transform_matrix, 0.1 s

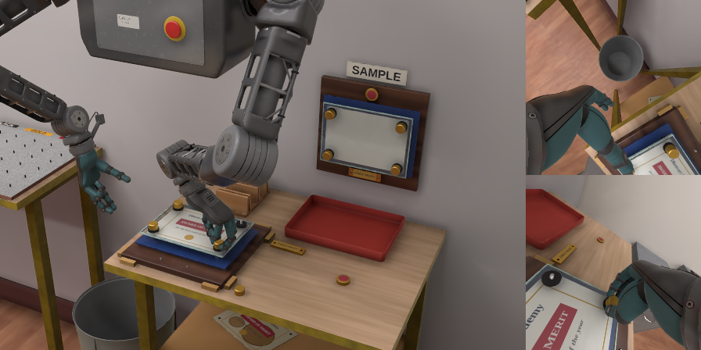R 34 -81 73, 0 -1 -100, -16 -99 1, 14, tips 15 34 123, 24 61 124, 5 64 124, -10 43 55. L 89 240 94, 0 -87 -50, 0 -50 87, 96, tips 15 12 123, 24 -106 124, 6 -106 125, -10 -41 66. Base. Camera -1231 -764 1025, 80 36 -47, 42 -91 1
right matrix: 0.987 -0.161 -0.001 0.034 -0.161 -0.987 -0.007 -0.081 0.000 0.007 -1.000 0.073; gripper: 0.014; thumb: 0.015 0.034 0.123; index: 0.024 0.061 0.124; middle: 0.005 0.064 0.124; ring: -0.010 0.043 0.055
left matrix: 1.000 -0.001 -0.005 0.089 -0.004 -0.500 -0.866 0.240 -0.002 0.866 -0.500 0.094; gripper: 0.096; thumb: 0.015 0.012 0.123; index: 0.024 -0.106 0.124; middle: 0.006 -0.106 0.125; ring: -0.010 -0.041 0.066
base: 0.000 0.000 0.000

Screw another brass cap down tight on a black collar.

right matrix: 0.987 -0.162 -0.001 0.034 -0.162 -0.987 -0.002 -0.080 0.000 0.002 -1.000 0.076; gripper: 0.001; thumb: 0.016 0.038 0.121; index: 0.023 0.060 0.124; middle: 0.005 0.062 0.123
left matrix: 1.000 -0.001 -0.005 0.089 -0.004 -0.500 -0.866 0.241 -0.002 0.866 -0.500 0.094; index: 0.024 -0.106 0.125; ring: -0.010 -0.040 0.065
